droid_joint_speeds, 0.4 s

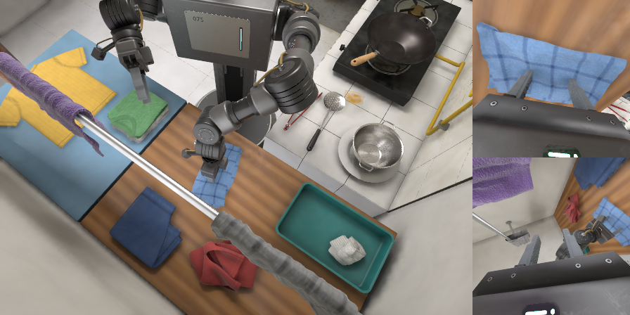R joints 147 33 -102 134 -55 -16 80, 498 -90 1162, 79 43 -43, -37 -21 -90, 45. L joints 115 3 -127 96 -52 21 -95, 527 72 803, 0 0 -100, -99 11 0, 70. Torso joints 576. Base. Camera 841 224 1751, -37 -9 -93, -22 98 -1

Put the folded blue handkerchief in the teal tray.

[0.00, 0.00, 0.00, 0.00, 0.00, 0.00, 0.00, 0.59, -0.03, -0.01, -0.01, -0.01, 0.01, -0.03, 0.00, 0.37, 0.000, 0.000, 0.000, 0.000]
